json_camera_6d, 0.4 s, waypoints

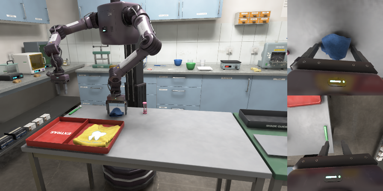R -556 -23 1225, 2 95 32, -98 -4 18, 40. L -179 113 1206, 2 95 32, -99 -2 10, 110. Base. Camera 509, -2 -95 -32
{"right": {"position": [-0.556, -0.023, 1.225], "rotation": [-0.182, 0.318, -0.930, -0.983, -0.037, 0.180], "gripper": 0.040}, "left": {"position": [-0.179, 0.113, 1.206], "rotation": [-0.105, 0.322, -0.941, -0.994, -0.020, 0.105], "gripper": 0.110}, "base": [0.000, 0.000, 0.000]}

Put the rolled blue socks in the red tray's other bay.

{"right": {"position": [-0.557, -0.023, 1.225], "rotation": [-0.182, 0.317, -0.931, -0.983, -0.037, 0.180], "gripper": 0.040}, "left": {"position": [-0.179, 0.119, 1.209], "rotation": [-0.100, 0.321, -0.942, -0.995, -0.013, 0.101], "gripper": 0.110}, "base": [0.000, 0.000, 0.000]}
